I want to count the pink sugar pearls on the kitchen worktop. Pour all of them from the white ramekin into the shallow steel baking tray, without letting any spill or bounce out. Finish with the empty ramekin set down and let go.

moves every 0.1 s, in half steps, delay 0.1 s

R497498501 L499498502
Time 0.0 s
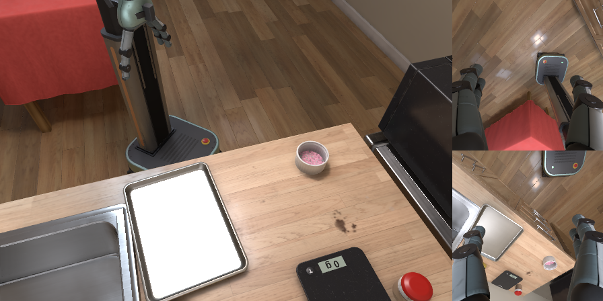C551 R453615413500600500548500588126t500425646i512574647m488574647e375570411 L557615572500600500452500412126t500575645i512426647m488426647e504525623

hold
R499498502500498500500
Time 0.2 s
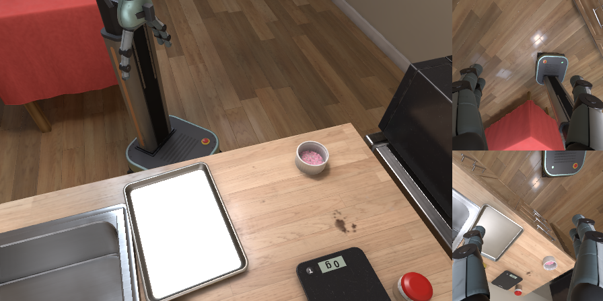C551 R453615413500600500548500588126t500425646i512574647m488574647e375569411 L557615572500600500452500412126t500575645i512426647m488426647e504525622

R503500499499496497500
R504500497500494496500
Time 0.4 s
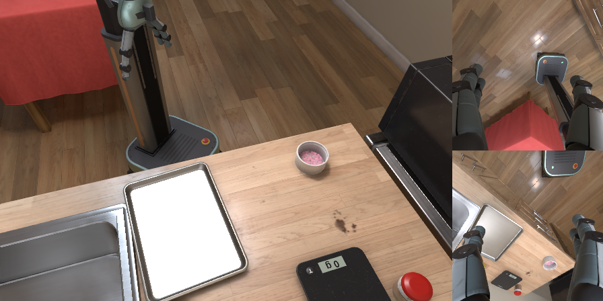C551 R453615413500600500547500588126t500425646i512574647m488574647e375568412 L557615572500600500452500412126t500575645i512426647m488426647e504525622

R507502495501490494500 L496500503
R512500490499486493500
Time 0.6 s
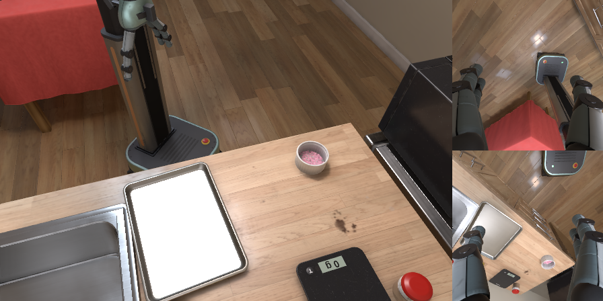C551 R455615412502600500544499590126t500425646i512574647m488574647e375572411 L557615572500600500452500412126t500575645i512426647m488426647e504525623

R514502489500484491500
R516502490498482490500
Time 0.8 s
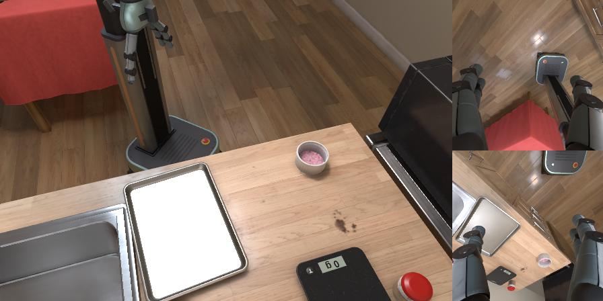C551 R456615411505600501539498592126t500425646i512574647m488574647e375573410 L557615572500600500452500412126t500575645i512426647m488426647e504525623

R520502488499478488500
R522502484497476487500
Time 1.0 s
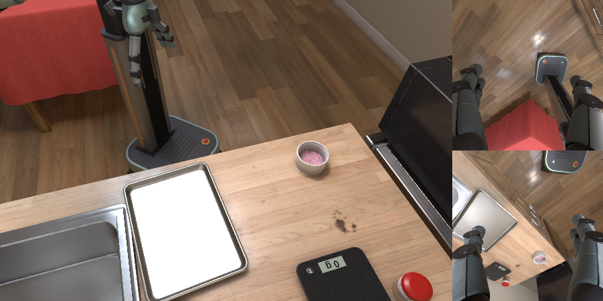C551 R458616410508600500534497594126t500425646i512574647m488574647e376575410 L557615572500600500452500412126t500575645i512426647m488426647e504525623

R527504482496474485500
R530504481495472484500
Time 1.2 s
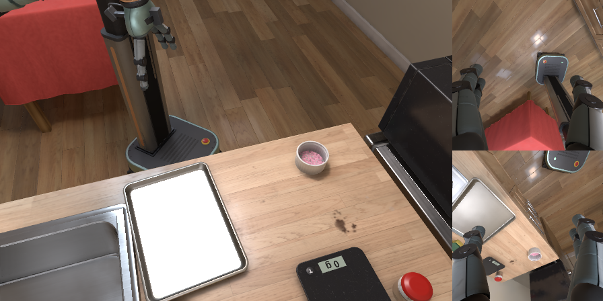C551 R461616408513599501525496597126t500425646i512574647m488574647e376577409 L557615572500600500452500412126t500575645i512426647m488426647e504525623

R529504479495470484500
R531504478493468483500
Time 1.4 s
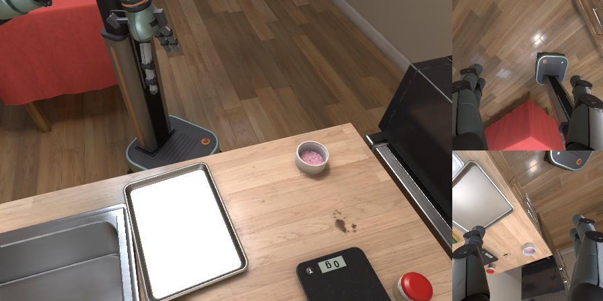C551 R464617406518598501514497599126t500425646i512574647m488574647e377580409 L557615572500600500452500412126t500575645i512426647m488426647e504525623

R535504475491466482500e510542494
R536504473489464481500e513548493
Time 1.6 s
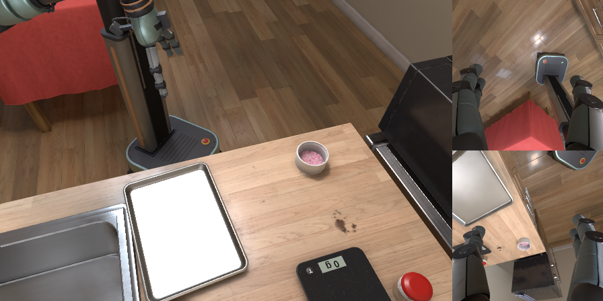C551 R468617403524597501502498600126t500425646i512574647m488574647e378583408 L557615572500600500452500412126t500575645i512426647m488426647e504525623

R539506472488462480500e514552494
R539508472486462479500e518548496
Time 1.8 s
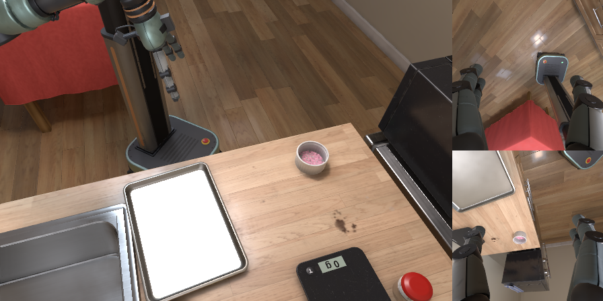C551 R472618400530595501489502599126t500425646i512574647m488574647e380588407 L557615572500600500452500412126t500575645i512426647m488426647e504524623

R539508471483462480500e518550496
R540510469481460479500
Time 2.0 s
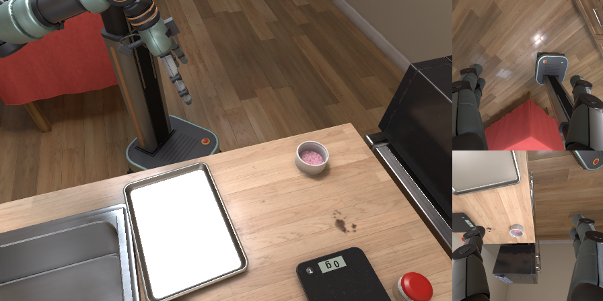C551 R478619396539592501473511596126t500425646i512574647m488574647e382595407 L557615572500600500452500412126t500575645i512426647m488426647e504525623

R540510469479460480500
R540512469476460481500
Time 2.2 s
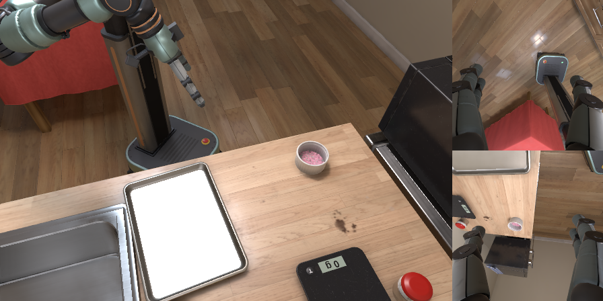C551 R481620393543590501463517591126t500425646i512574647m488574647e383597407 L557615572500600500452500412126t500575645i512426647m488426647e504525623

R542514470474460480500
R542518470471460481500
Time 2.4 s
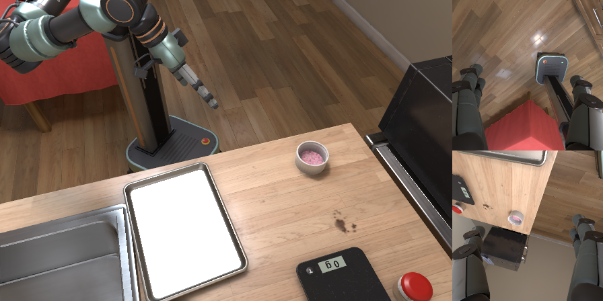C551 R487622389551586500450530581126t500425646i512574647m488574647e387605407 L557615572500600500452500412126t500575645i512426647m488426647e504525623

R542520470471462483500
R541520472468462484500
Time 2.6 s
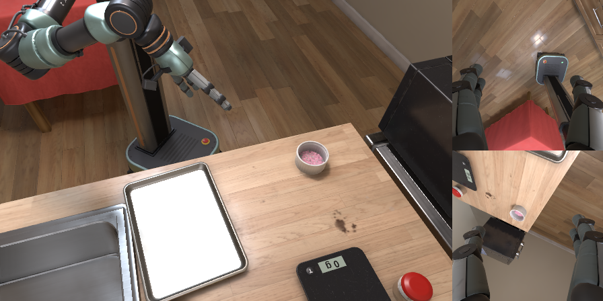C551 R492624385556583499441541569126t500425646i512574647m488574647e390610408 L557615572500600500452500412126t500575645i512426647m488426647e504525623

R543522472467462486500
R542524474464462486500
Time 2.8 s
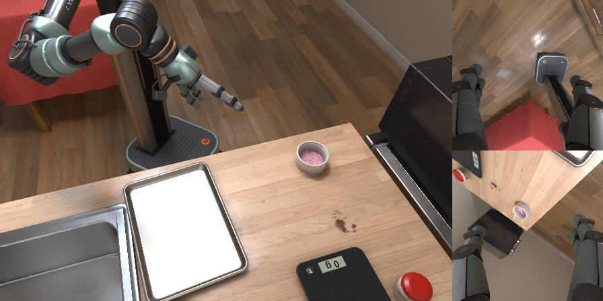C551 R495626383560580498436549559126t500425646i512574647m488574647e392613408 L557615572500600500452500412126t500575645i512426647m488426647e504525623

R544526475462464486500
R542528479463466488500
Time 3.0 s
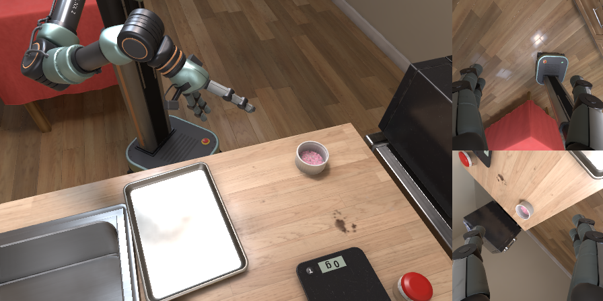C551 R502630379565576496431561539126t500425646i512574647m488574647e398620410 L557615572500600500452500412126t500575645i512426647m488426647e504525623

R543532481462464490500
R543532486462466492500
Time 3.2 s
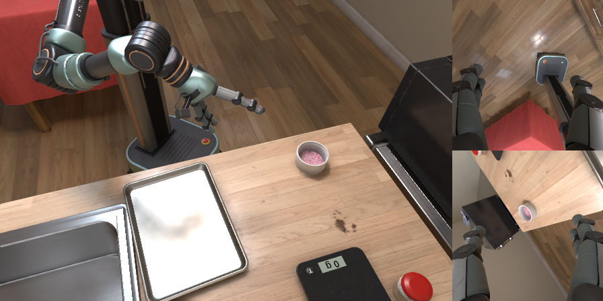C551 R505632378568573495430566527126t500425646i512574647m488574647e400623411 L557615572500600500452500412126t500575645i512426647m488426647e504525623

R544534489459466493500
R545536491458468494500
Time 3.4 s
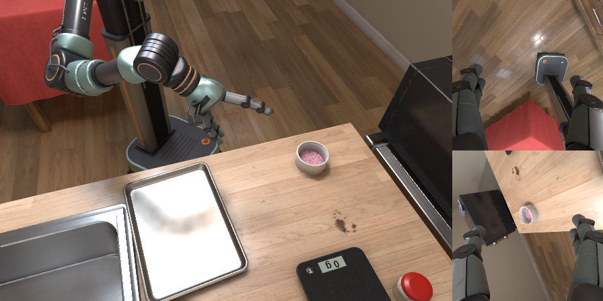C551 R511637376571570493430571503126t500425646i512574647m488574647e406629414 L557615572500600500452500412126t500575645i512426647m488426647e504525623

R543538495460468495500
R543538499460468495500
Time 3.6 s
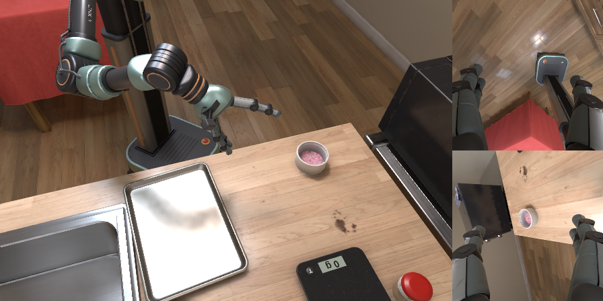C551 R516641375573568492432572485126t500425646i512574647m488574647e410634417 L557615572500600500452500412126t500575645i512426647m488426647e504525623

R542536501459470497500
R542538506460470500500
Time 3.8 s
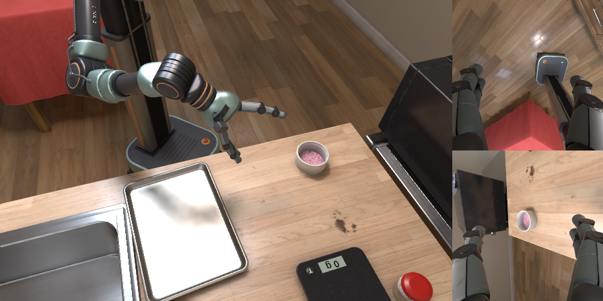C551 R519644375575566491435570472126t500425646i512574647m488574647e412635418 L557615572500600500452500412126t500575645i512426647m488426647e504525623

R543536508462470501500
R541536512462472501500
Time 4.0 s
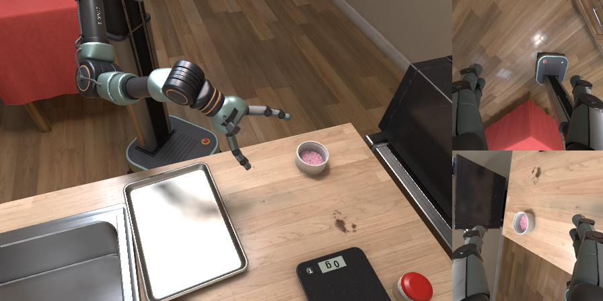C551 R524648375575565490438565455126t500425646i512574647m488574647e417638421 L557615572500600500452500412126t500575645i512426647m488426647e504525623

R540534514463472502500
R538534517465472503500
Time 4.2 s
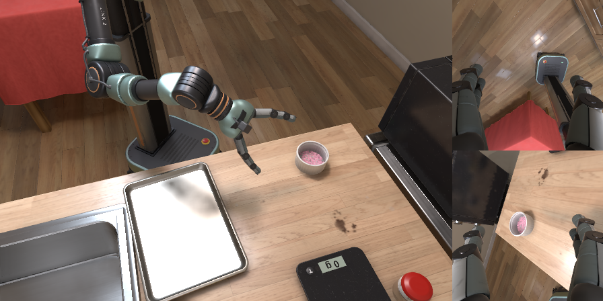C551 R530653377576564489445556438126t500425646i512574647m488574647e423642425 L557615572500600500452500412126t500575645i512426647m488426647e504525623

R537532519465474503500
R537532521465476503500
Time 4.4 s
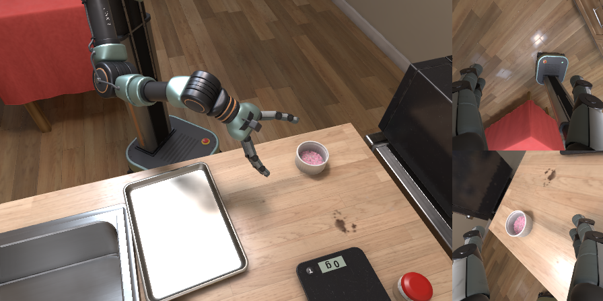C551 R534657378577563489451546426126t500425646i512574647m488574647e426644428 L557615572500600500452500412126t500575645i512426647m488426647e504525623

R534528522468476502500
R533526523470476503500
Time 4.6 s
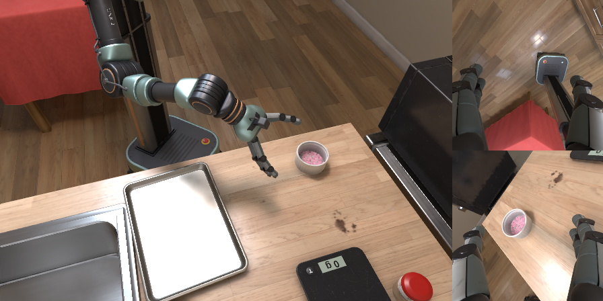C551 R537659380577562488456539419126t500425646i512574647m488574647e428645430 L557615572500600500452500412126t500575645i512426647m488426647e504525623

R530524524471478503500
R529522523474480503500
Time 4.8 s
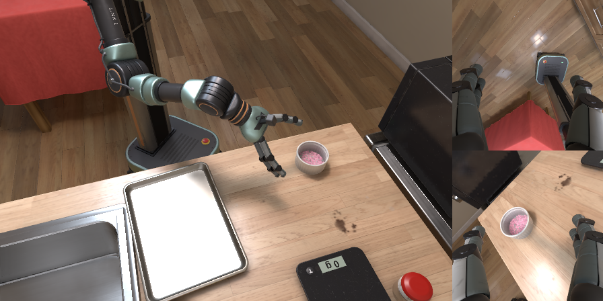C551 R541662382578562488463530412126t500425646i512574647m488574647e431646432 L557615573500600500452500412126t500575645i512426647m488426647e504525623

R527520522476482503500
R523518521479484503500
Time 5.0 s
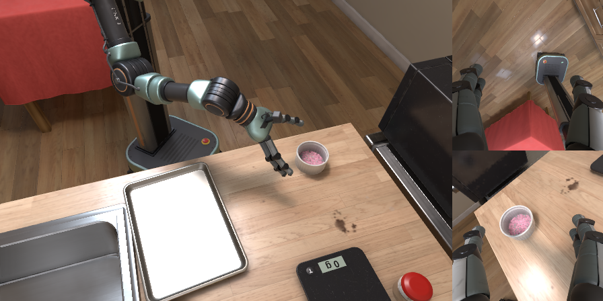C551 R544665384578562488469521407126t500425646i512574647m488574647e434647435 L557615573500600500452500412126t500575645i512426647m488426647e504525623

R520516522481484502500
R517514520483486503500
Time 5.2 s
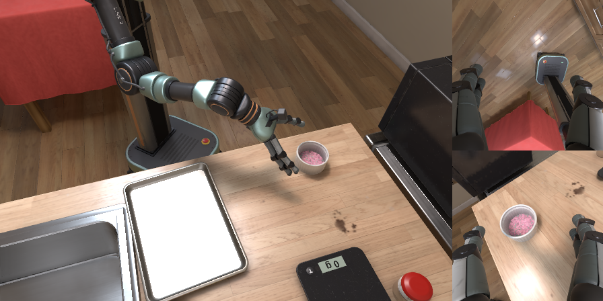C551 R547667387578561488476512404126t500425646i512574647m488574647e437649438 L557615573500600500452500412126t500575645i512426647m488426647e504525623

R514510516486488502500
R512506515488490501500
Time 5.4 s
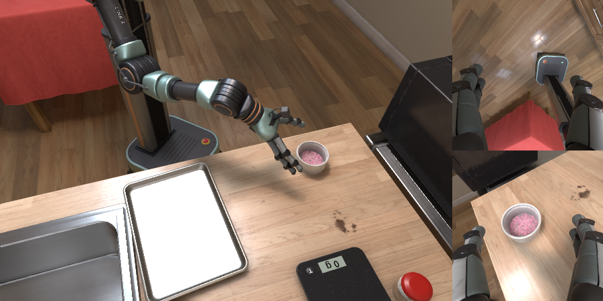C551 R549668389578561488480507402126t500425646i512574647m488574647e438649440 L557615573500600500452500412126t500575645i512426647m488426647e504525623

R510506512490492502500
R507504508492494503500
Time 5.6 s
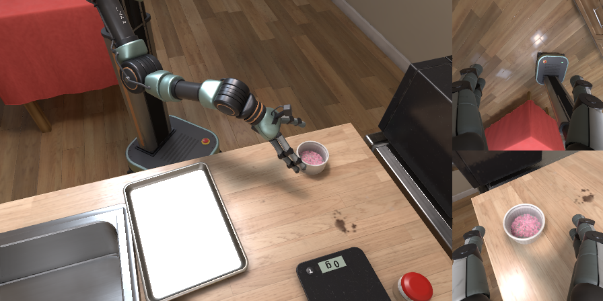C551 R550669390578562488483503402126t500425646i512574647m488574647e439649441 L557615573500600500452500412126t500575645i512426647m488426647e504525623

R505502507495496502500
hold
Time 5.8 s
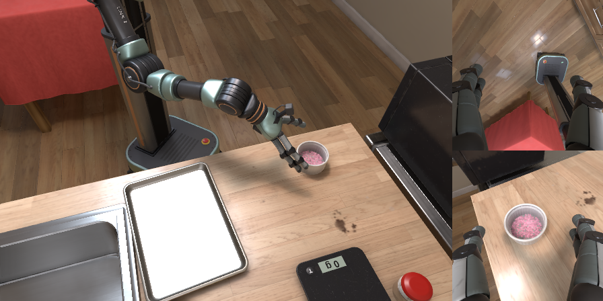C551 R551670391578562488484501401126t500425646i512574647m488574647e440649441 L557615573500600500452500412126t500575645i512426647m488426647e504525623

R499500502498498499500
hold
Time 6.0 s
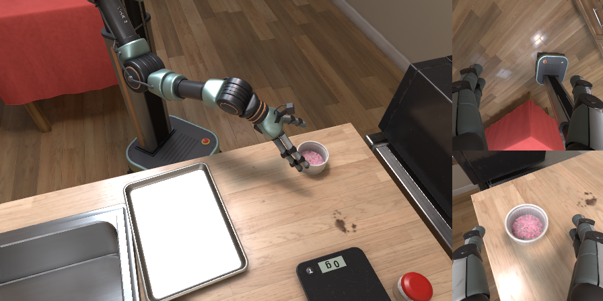C551 R551670391578562488485500401126t500425646i512574647m488574647e440649441 L557615573500600500452500412126t500575645i512426647m488426647e504525623

R496498500
hold
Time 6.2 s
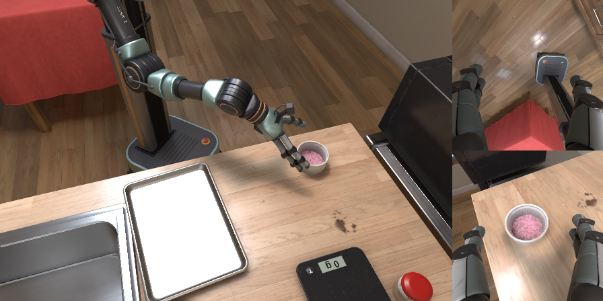C551 R551670391578562488485500401126t500425646i512574647m488574647e440649441 L557615573500600500452500412126t500575645i512426647m488426647e504525623

R499498502t500505500i500495500m500495500
R504504500
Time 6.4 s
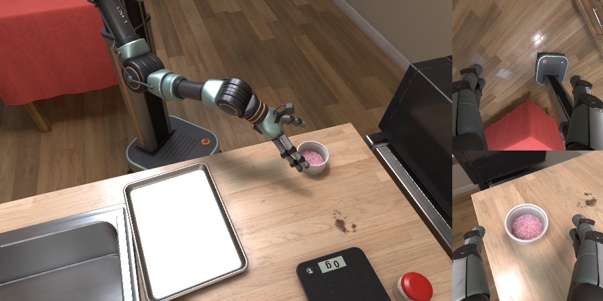C551 R551670391578562488485500401126t500425646i512574647m488574647e440649441 L557615573500600500452500412126t500575645i512426647m488426647e504525623

R512508499
R521518497t500504500i500497500m500497500
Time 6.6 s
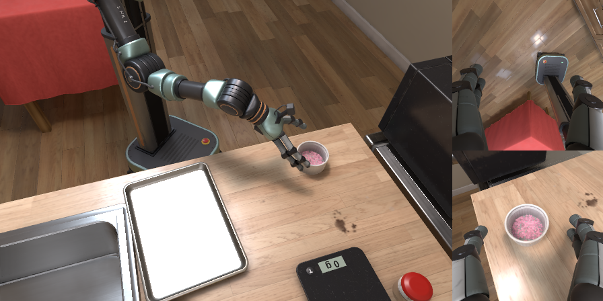C551 R552671391578562488485500401122t500430646i512569647m488569647e441649442 L557615573500600500452500412126t500575645i512426647m488426647e504525623

R528526498t500504501i500497501m500497501
R528534498t500499500i500500499m500500499
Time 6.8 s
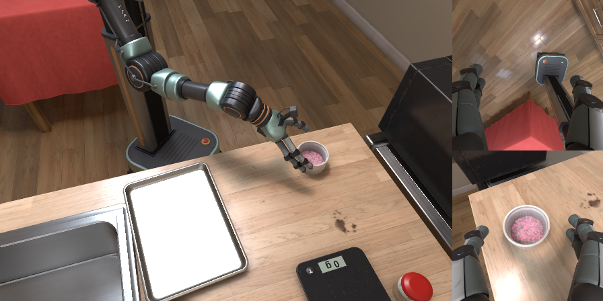C551 R554673391578562488486500401119t500431646i512568647m488568647e443648442 L557615573500600500452500412126t500575645i512426647m488426647e504525623

R521538497500502500500t500503501i500497501m500497501
R514534498t500498499i500501499m500501499
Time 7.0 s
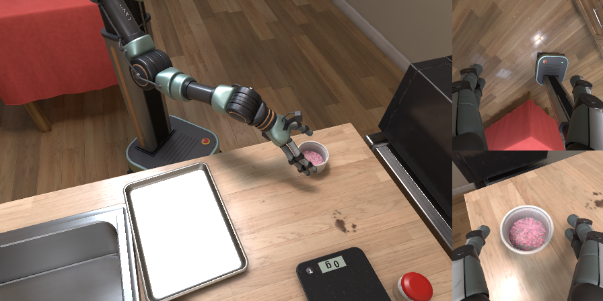C551 R558678390578562488485500401118t500432646i512567647m488567647e447646443 L557615573500600500452500412126t500575645i512426647m488426647e504525623

R507530499t500504501i500497501m500497501
R501518498t500499499i500501499m500501499
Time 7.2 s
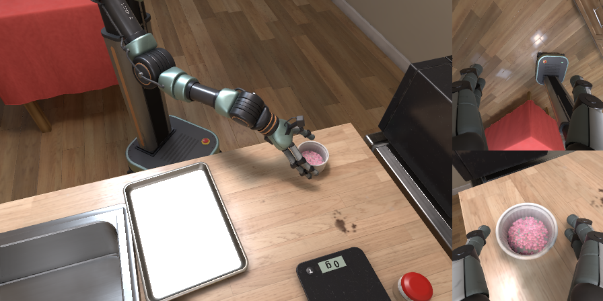C551 R559681390578562488485500401117t500432646i512566647m488566647e448646443 L557615573500600500452500412126t500575645i512426647m488426647e504525623

R497510501
R497504501t500499499i500501499m500501499
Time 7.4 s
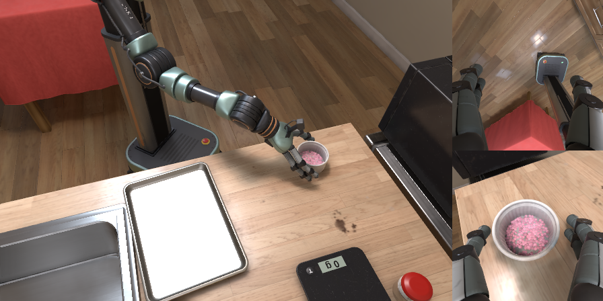C551 R559683390578562488485500401116t500433646i512566647m488566647e448646443 L557615573500600500452500412126t500575645i512426647m488426647e504525623

hold
hold
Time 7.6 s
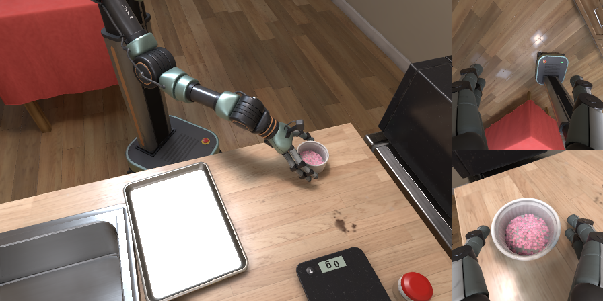C551 R559683390578562488485500401117t500432646i512566646m488566646e448646443 L557615573500600500452500412126t500575645i512426647m488426647e504525623

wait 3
R497494501
hold
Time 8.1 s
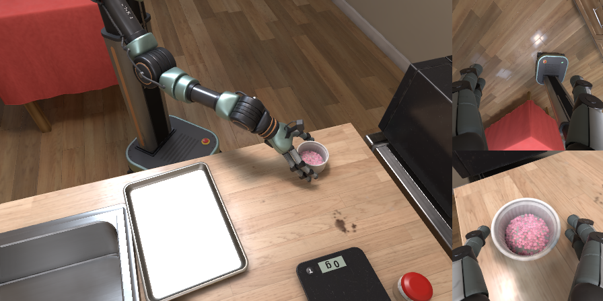C551 R559683390578562488485500401117t500433645i512566646m488566646e448646443 L557615573500600500452500412126t500575645i512426647m488426647e504525623

R496496500
hold
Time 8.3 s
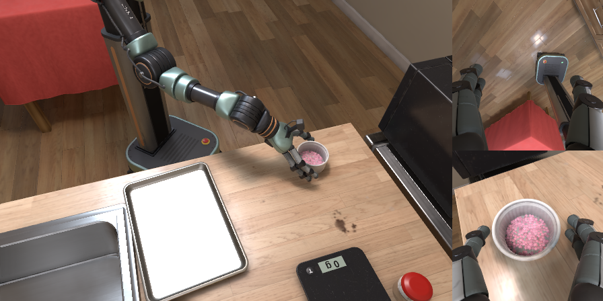C551 R559683390578562488485500401117t500433645i512566646m488566646e448646443 L557615573500600500452500412126t500575645i512426647m488426647e504525623

hold
Rt500502500i500498500m500498500
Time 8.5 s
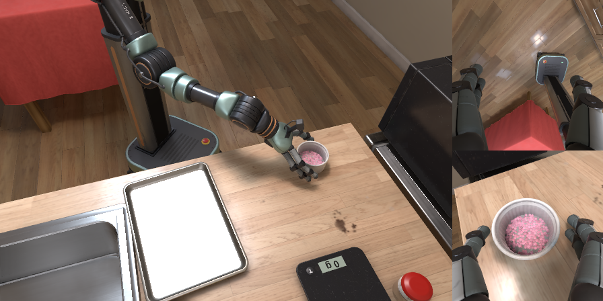C551 R559683390578562488485500401117t500433645i512566646m488566646e448646443 L557615573500600500452500412126t500575645i512426647m488426647e504525623

Rt500511500i500489500m500489500
Rt500512500i500487500m500487500
Rt500510500i500487500m500487500
